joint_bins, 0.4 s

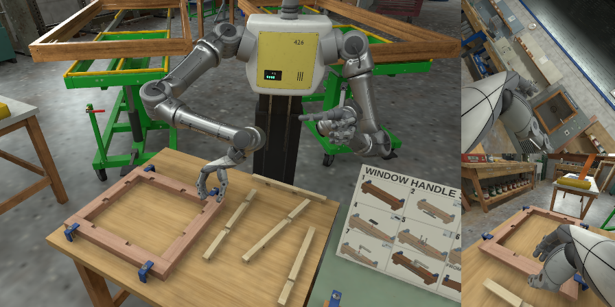R joints 62 42 -72 102 -136 116 -1, 576 -219 145, 45 -6 -89, -23 -97 -5, 36, tips 14 25 134, 25 76 135, 6 76 135, -11 77 131. L joints 19 23 -31 127 -24 -38 136, 606 72 453, 50 -85 16, -84 -52 -14, 104, tips 9 10 133, 25 -112 135, 6 -113 135, -11 -113 131. Torso joints 778. Base. Camera 1316 -57 821, -82 -11 -56, -13 99 0

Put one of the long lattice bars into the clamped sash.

142 99 96 93 158 122 154 88 128 128 128 128 128 128 128 128 128 128 128 128 128 128 128 128 128 128 128 255 128 128 128 128 128 128 128 128 128 128 128 128 128 128 128 128
